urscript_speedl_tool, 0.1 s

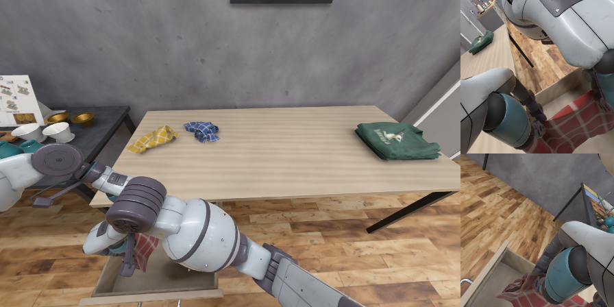R -296 503 108, -2 100 -1, -100 -2 -6, 0, tips 16 54 150, 25 70 154, 6 71 154. L -305 504 238, -2 100 -1, -100 -2 -6, 0, tips 22 -53 151, 32 -70 155, 4 -66 153. Base. Head -3 46. Camera 1449, 0 72 70, 100 0 0

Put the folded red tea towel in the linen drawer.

speedl(in_tool([0.025, 0.144, 0.095, -0.07, 0.02, 0.00]), a=5) # right
rq_move(255) # right
set_thumb([0.000, 0.000, 0.000]) # right
set_index([0.000, 0.000, 0.000]) # right
set_middle([0.000, 0.000, 0.000]) # right
speedl(in_tool([0.020, 0.140, 0.097, -0.05, -0.01, 0.00]), a=5) # left
rq_move(255) # left
set_thumb([0.000, 0.000, 0.000]) # left
set_index([0.000, 0.000, 0.000]) # left
set_middle([0.000, 0.000, 0.000]) # left
set_base([0.000, 0.000, 0.00])
set_head([0.00, 0.00])
